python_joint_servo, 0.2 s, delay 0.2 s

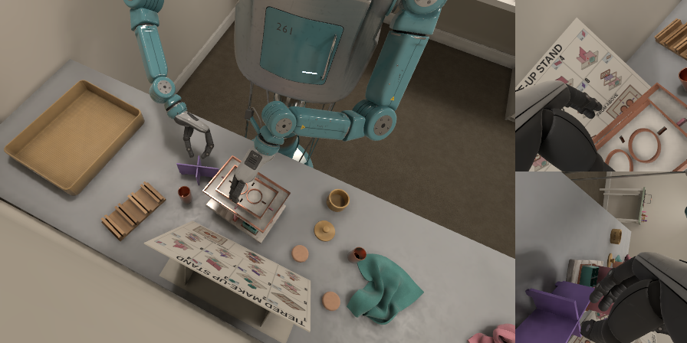R joints 5 58 -46 100 117 -23 -146, 365 -220 107, 71 22 -67, -29 96 0, 23, tips 15 28 125, 24 66 125, 6 66 126. L joints 36 6 -56 97 7 -83 43, 449 -26 205, -1 0 -100, -96 27 1, 96, tips 16 13 123, 24 -106 124, 6 -106 125. Torso joints 471. Base. Camera 798 73 1009, -43 -9 -90, -31 95 6
right.servo_j([0.093, 1.006, -0.798, 1.747, 2.040, -0.406, -2.553])
right.gripper.move(0.023)
right.move_thumb(0.015, 0.028, 0.125)
right.move_index(0.024, 0.066, 0.125)
right.move_middle(0.006, 0.066, 0.126)
left.servo_j([0.628, 0.107, -0.984, 1.693, 0.128, -1.453, 0.758])
left.gripper.move(0.096)
left.move_thumb(0.016, 0.013, 0.123)
left.move_index(0.024, -0.106, 0.124)
left.move_middle(0.006, -0.106, 0.125)
torso.move(0.471)
base.move(0.000, 0.000, 0.000)

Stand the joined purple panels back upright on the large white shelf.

right.servo_j([0.068, 0.938, -0.768, 1.663, 2.055, -0.443, -2.632])
right.move_middle(0.007, 0.066, 0.126)
left.move_index(0.024, -0.107, 0.125)
